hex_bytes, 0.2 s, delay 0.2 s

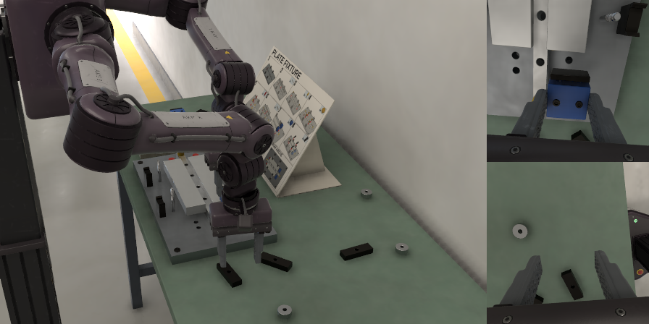R -6 797 995, -1 100 0, -98 -1 -18, 57. L -31 843 1315, 0 100 0, 94 0 33, 43. Base. Camera 963, 0 50 86, 100 0 0

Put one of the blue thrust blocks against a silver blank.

8058018018008008007BF8237F986A800800800B1E800800800
